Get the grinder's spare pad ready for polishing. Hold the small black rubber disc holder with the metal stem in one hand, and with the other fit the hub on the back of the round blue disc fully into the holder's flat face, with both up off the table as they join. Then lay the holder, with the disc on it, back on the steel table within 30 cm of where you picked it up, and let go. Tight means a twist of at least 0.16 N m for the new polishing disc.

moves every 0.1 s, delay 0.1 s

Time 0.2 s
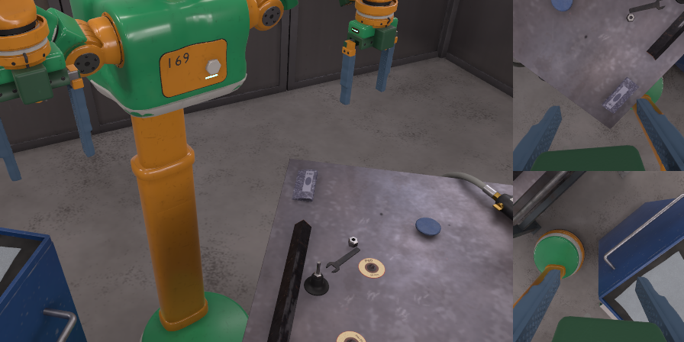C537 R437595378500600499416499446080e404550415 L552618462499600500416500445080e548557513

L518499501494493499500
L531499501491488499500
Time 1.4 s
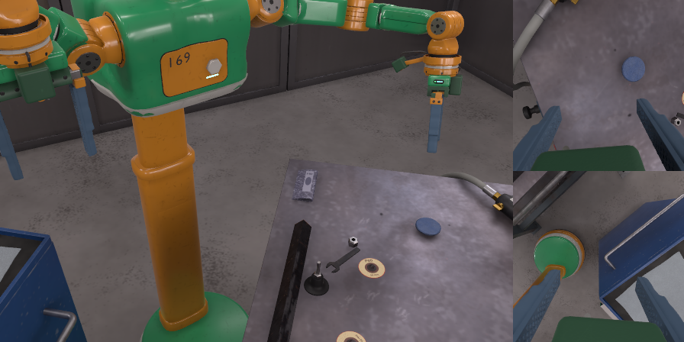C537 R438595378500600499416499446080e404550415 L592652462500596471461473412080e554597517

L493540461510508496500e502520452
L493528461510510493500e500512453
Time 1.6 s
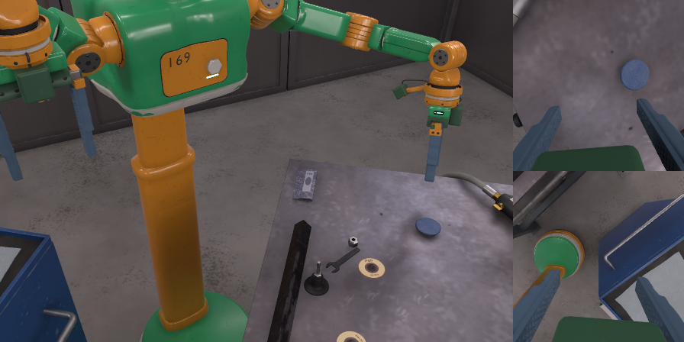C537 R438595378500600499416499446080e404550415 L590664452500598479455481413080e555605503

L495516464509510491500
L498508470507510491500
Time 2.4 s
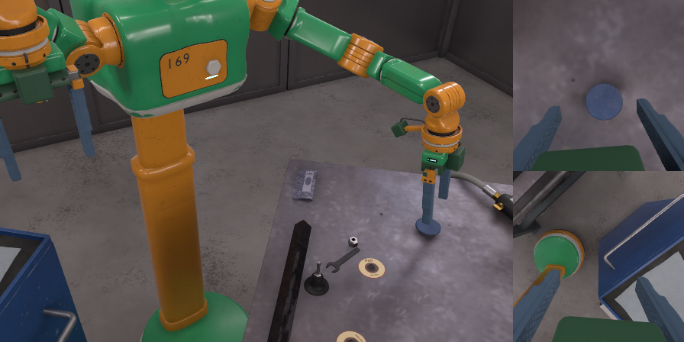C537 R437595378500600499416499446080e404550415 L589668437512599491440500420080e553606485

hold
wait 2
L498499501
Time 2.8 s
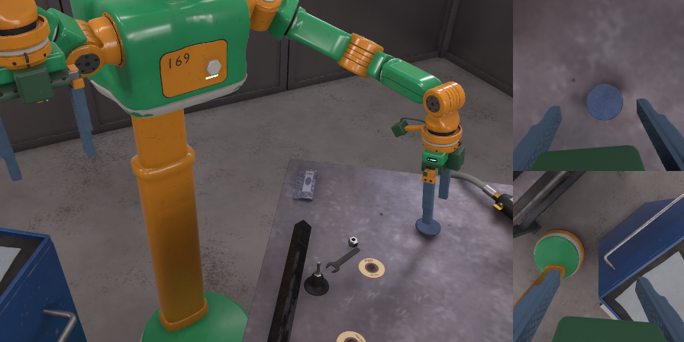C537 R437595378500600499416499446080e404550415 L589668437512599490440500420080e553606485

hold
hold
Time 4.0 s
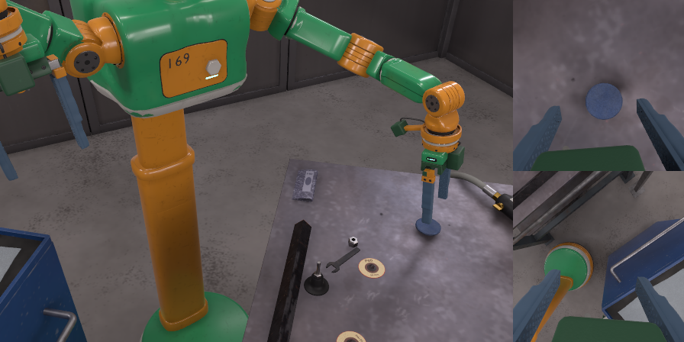C537 R436592377516599496420510441080e397555416 L589668437512599490440500420080e553606486

R501491500493490481500
R504489500491489480500
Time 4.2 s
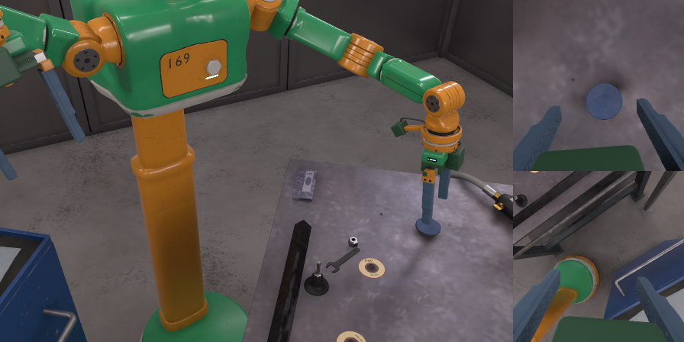C537 R436590377532594492427519435080e390561418 L589668437512599490440500420080e553606486

R507488501489488478500
R510486502487486476500
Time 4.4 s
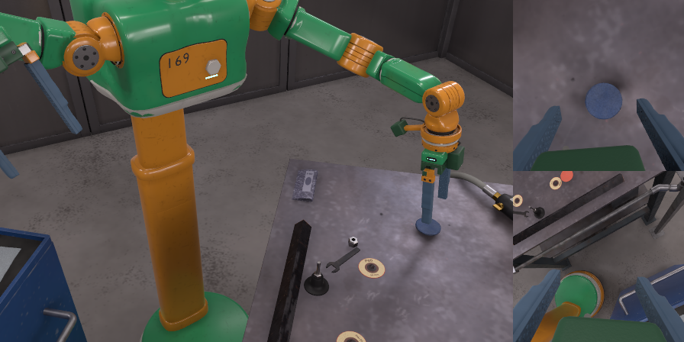C537 R437588377543590489433524430080e388564418 L589668437512599490440500420080e553606485

R514484503486484475500
R517483506486483474500
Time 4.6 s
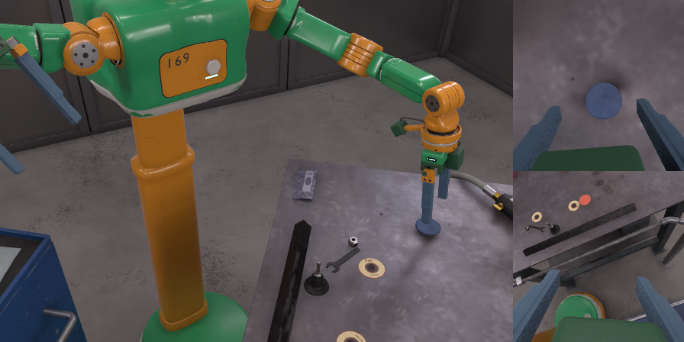C537 R439585377559580486445527421080e384572418 L589668437512599490440500420080e553606485

R521485510487482474500e502540491 Le500500498
R525491516492481476500e510541486
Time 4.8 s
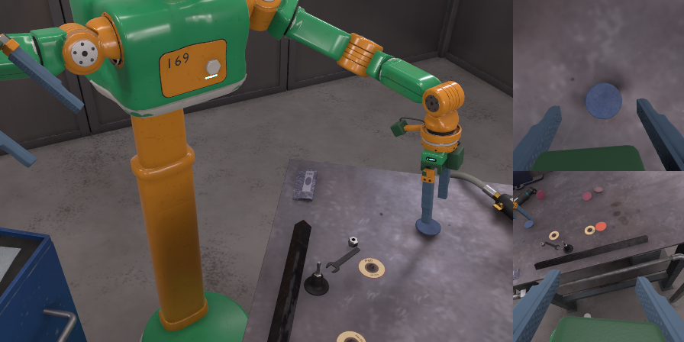C537 R443581378577562487464527411080e384585416 L589668437512599490440500420080e553606485

R531502524500479480500e520541481
R537515534510476486500e529540479
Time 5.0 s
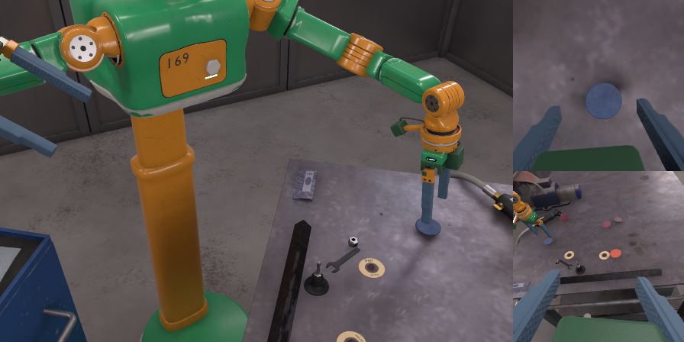C537 R447580380586551493477526406080e385589414 L589668437512599490440500420080e553606485

R543524544518471493500e538539479
R547528553523467499500e546533479
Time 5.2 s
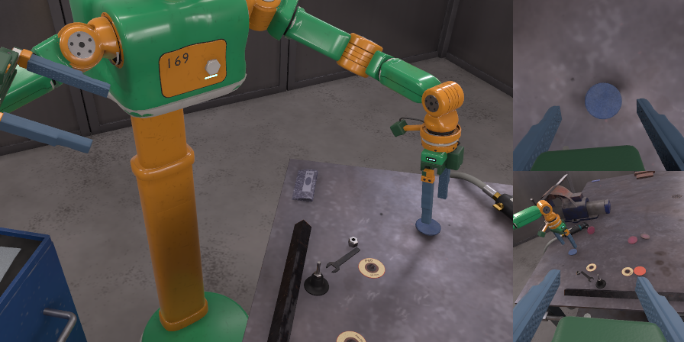C537 R455582386591540510495533406080e391598410 L589668437512599490440500420080e553606485

R551525555524467503500e551526481
R554518549522473505500e551516484
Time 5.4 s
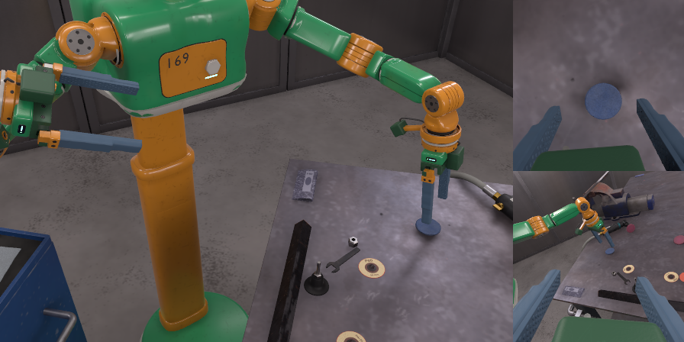C537 R465588396586535536518547414080e400605406 L589668437512599491440500420080e553606485

R556513539519480507500e547507488
R557513532516487508500e542499490
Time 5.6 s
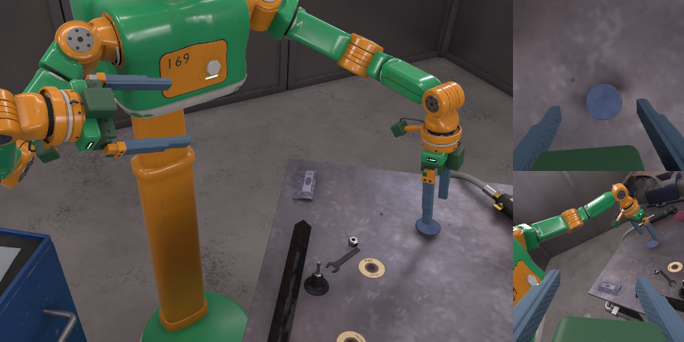C537 R477592407575529559533560428080e410609402 L589668437513599491440500420080e553606486

R557518529512492510500e538495493
R555525529508495512500e536493495
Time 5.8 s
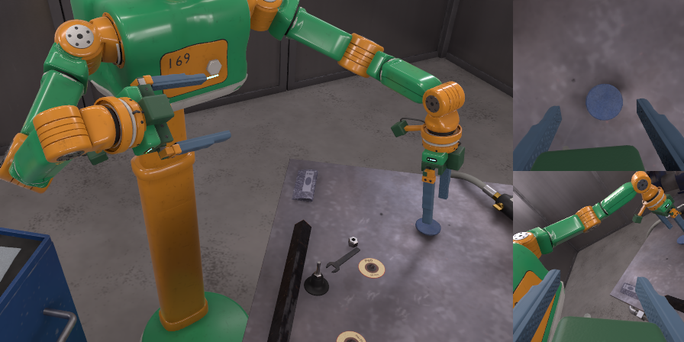C537 R493595415565525572538572442080e424608399 L589668437512599490440500420080e553606486

R552532531504496514500e535491497
R547539531499498515500e534489499
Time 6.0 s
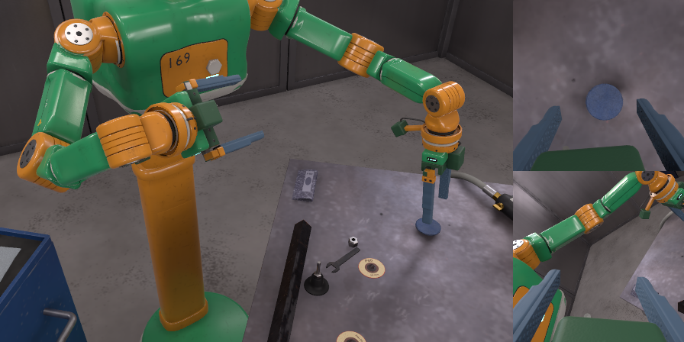C537 R502599420560526576535577446080e428607399 L589668437512599490440500420080e553606486

R540545529495500516500e531487501
R533551525491501516500e529485502
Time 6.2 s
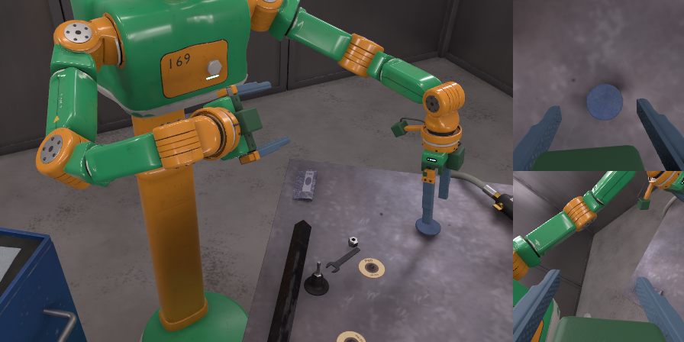C537 R515609429552534578528580447080e439603399 L589668437512599490440500420080e553606486

R526555519487502515500e527486504
R519558511484502514500e526484505
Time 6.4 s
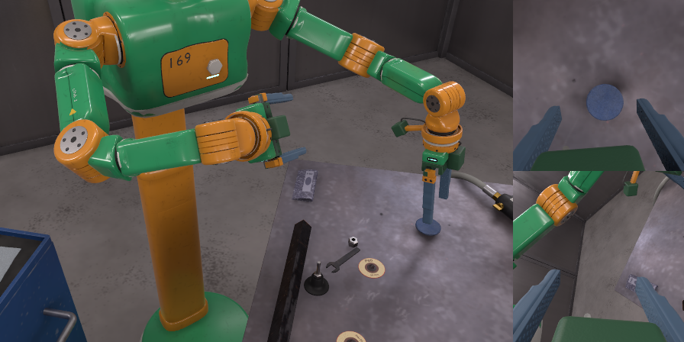C537 R520616433548541577522580444080e442602399 L589668437512599490440500420080e553606486

R513557502481503513500e524483506 L498499501
R509555492479503512500e522484508
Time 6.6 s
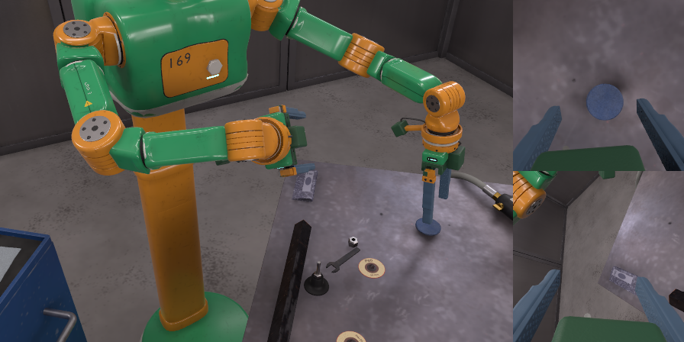C537 R525628437543554573514575436080e448599400 L589668437512599490440500420080e553606486

R505551483477503510500e519483508
R502546475476503507500e516484507
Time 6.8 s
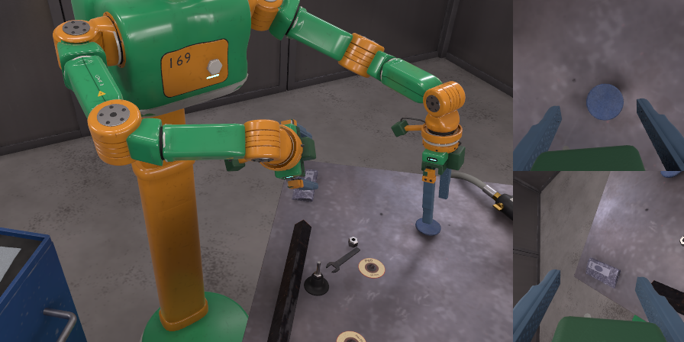C537 R527639436538567564508567426080e453595402 L589668437512599490440500420080e553606486

R500539469476503506500e514485508
R499532465477502504500e515485509
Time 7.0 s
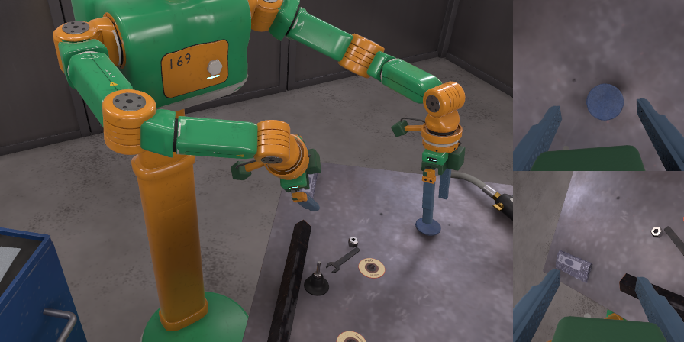C537 R528651431534581548503550414080e458591404 L589668437512599490440500420080e553607486

R499525463478502503500e514487509
R498518462479501502500e511489507
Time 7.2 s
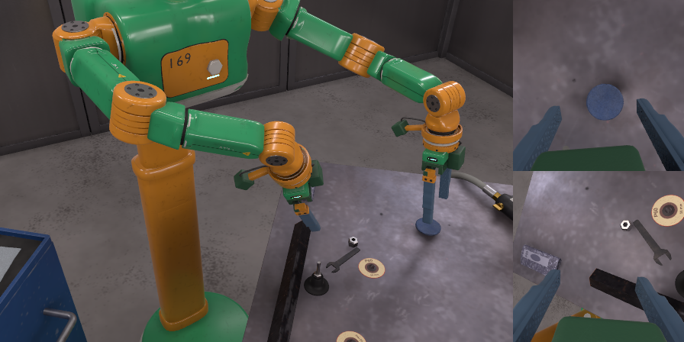C537 R528657424532588535502536407080e460588406 L589668437512599490440500420080e553606486

R498512463481501502500e509493507
R499507466483501501500e507493507
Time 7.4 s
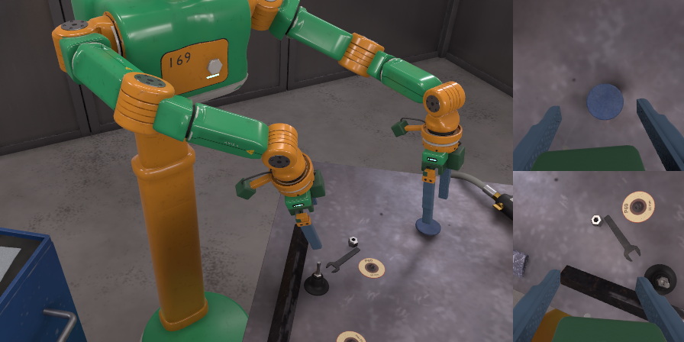C537 R528660418531592525501526403080e461587406 L589668437512599490440500420080e553606486

R499504471485500500500e508492507
R499501477488500500500
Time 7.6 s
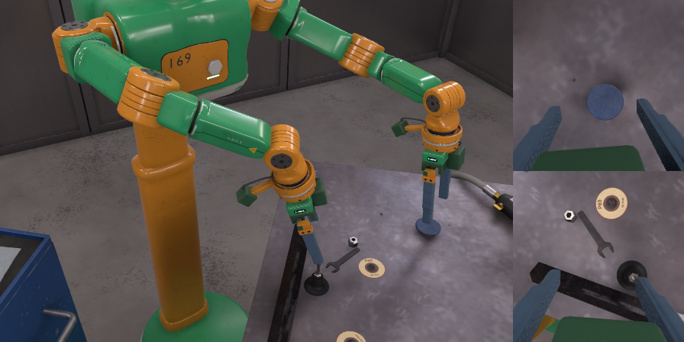C537 R528662411530594514501514401080e463585407 L589668437512599490440500420080e553606486

R499500482491500500500
R499499488494500500500
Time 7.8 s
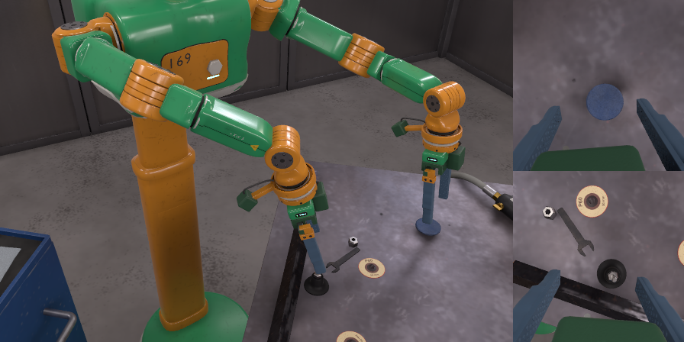C537 R529662405530595504501504400080e464583409 L589668437512599490440500420080e553606486

hold
hold
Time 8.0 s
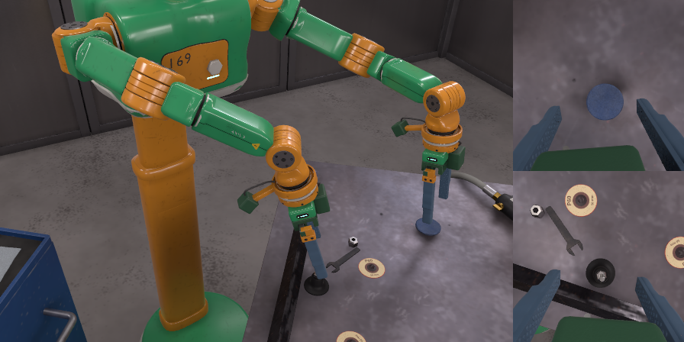C537 R529662402530595501502500400080e464583409 L589668437512599490440500420080e553606486

hold
hold
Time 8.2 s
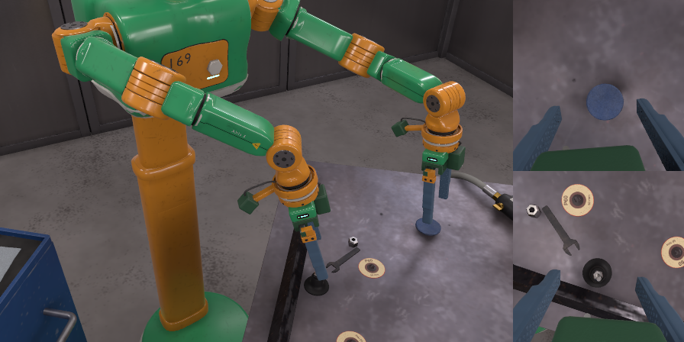C537 R529662402530596501501500400080e464583409 L589668437512599490440500420080e553606486

hold
R497500501
R496500501
R496499501
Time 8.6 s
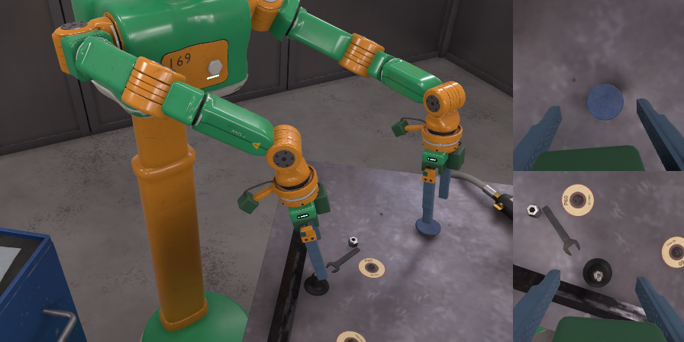C537 R529662402530596501501500400080e464583409 L589668437512599490440500420080e553606486

hold
hold
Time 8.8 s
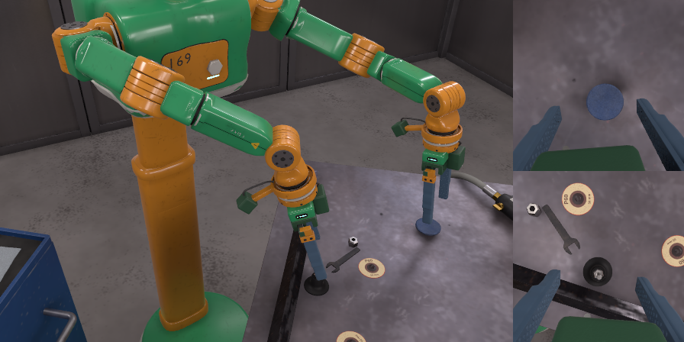C537 R528662403530595501501500400080e464583409 L589668437512599490440500420080e553606486

R499504501500500500465 L497503500500500500487
R500510501 L496507499
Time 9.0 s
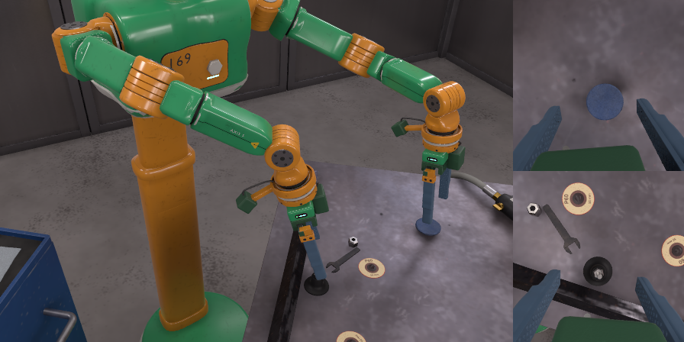C537 R528662403530595501501500400080e464583409 L589668437512599490440500420080e553607486

R501517501 L495513498
R502521500 L496517498
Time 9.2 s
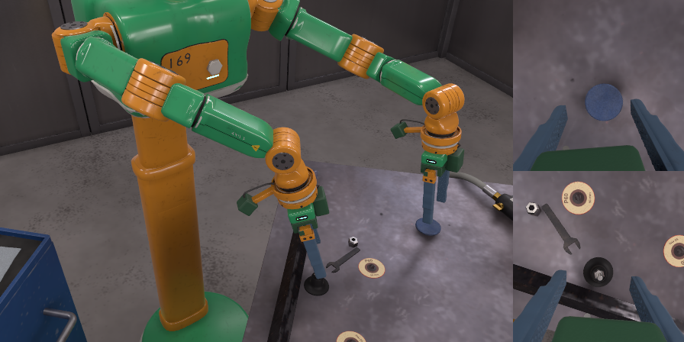C537 R529665403529596501501500400047e465586410 L589670436512599490440499420067e552608485

R501523500e503528506 L497517498500500499500
R500522501e502525507 L497515500
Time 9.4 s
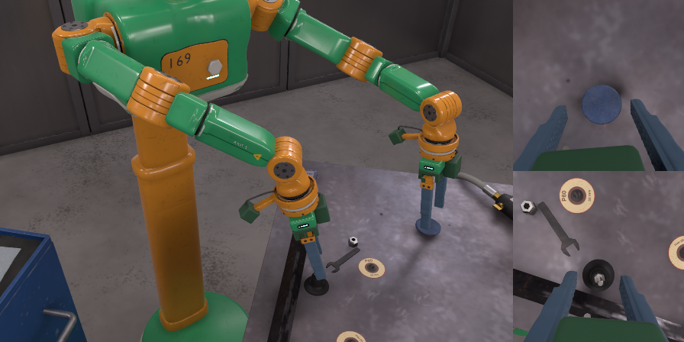C537 R529669402529596501501500400045e466589410 L588673436512599490440499420067e552608484

R498518500 L497512501
R498513501 L498509501
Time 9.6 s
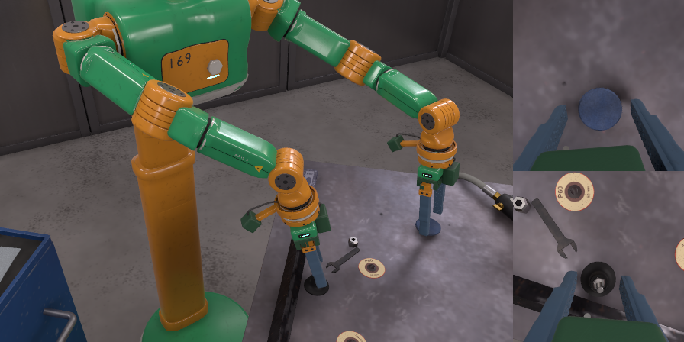C537 R530673402529596501501501400045e466594411 L588677436512599491440500420067e551609483

R498507501 L498505501
R498504501 L498503501
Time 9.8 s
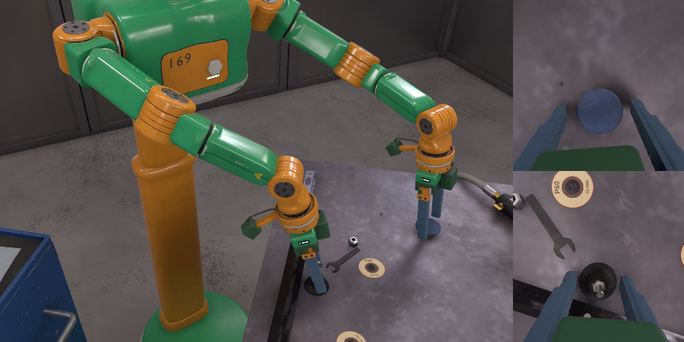C537 R530677403529596501501501400045e467597413 L588679436512599491440500420067e550610482

hold
hold
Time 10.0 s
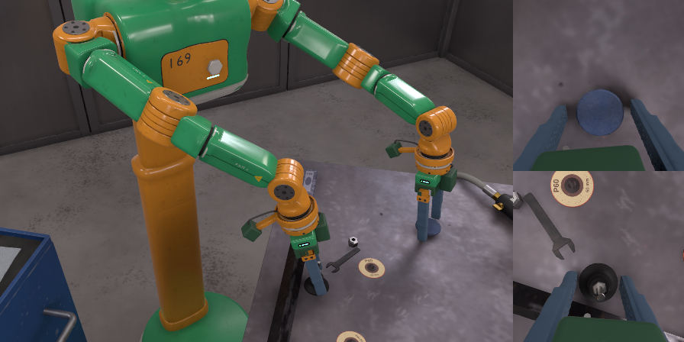C537 R530678402529596501501500400045e467598413 L588680436512599490440500420067e550610482

hold
hold
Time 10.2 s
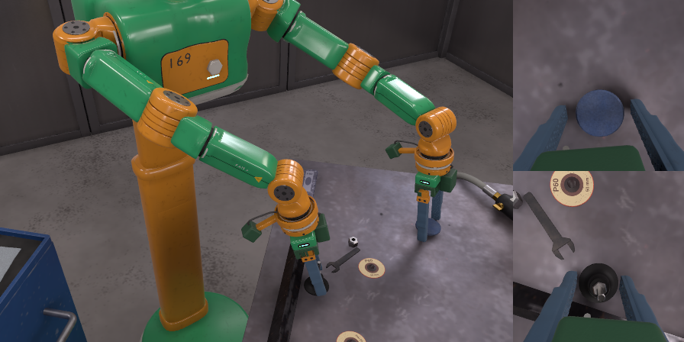C537 R530678402530596501501500400045e467598413 L588680436512599490440500420067e550610482

hold
L497498501
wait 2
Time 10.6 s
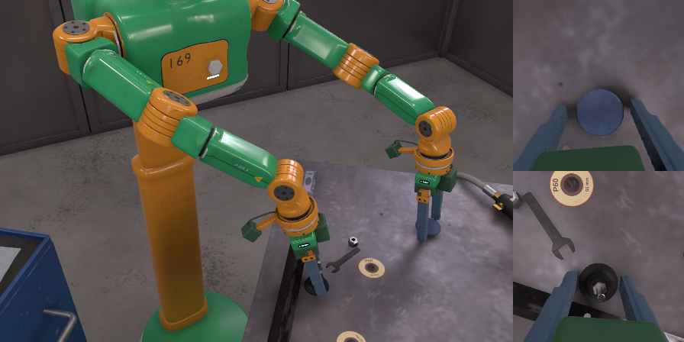C537 R530678402530596501501500400045e467598413 L588680436513599490440500420067e550610482

hold
R498500501500500500460 L498499501500500500460
R498500501500500500460 L498499501500500500460
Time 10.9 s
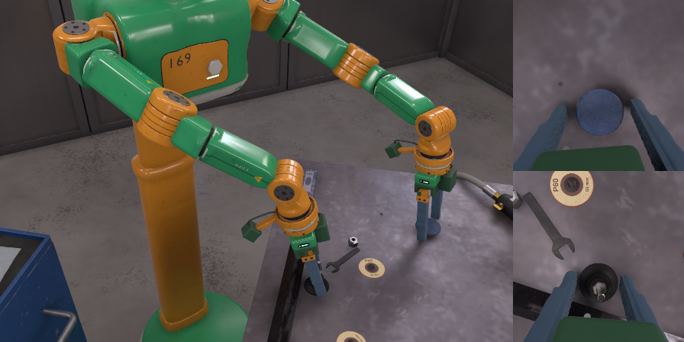C537 R530678402529596501501500400045e467598413 L588680436512599490440500420067e550611483

R497499501500500499463 L497499500500500500460
L497499500500500500490
